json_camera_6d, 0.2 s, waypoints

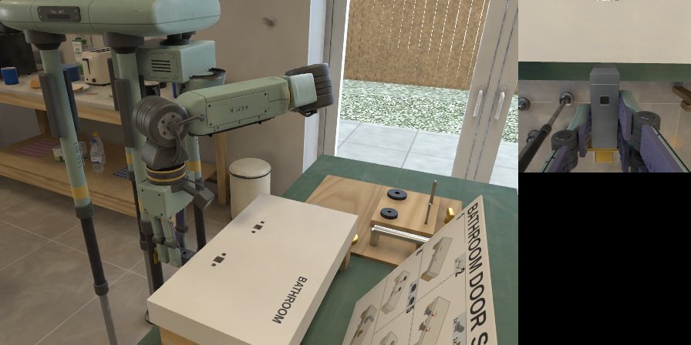R -152 142 708, 0 91 42, -45 38 -81, 21. Base. Camera 529, -1 -91 -42
{"arm": {"position": [-0.152, 0.142, 0.708], "rotation": [0.892, 0.190, -0.409, -0.451, 0.377, -0.809], "gripper": 0.021}, "base": [0.000, 0.000, 0.000]}

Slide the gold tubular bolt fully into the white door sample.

{"arm": {"position": [-0.151, 0.141, 0.708], "rotation": [0.892, 0.190, -0.410, -0.452, 0.377, -0.808], "gripper": 0.009}, "base": [0.000, 0.000, 0.000]}
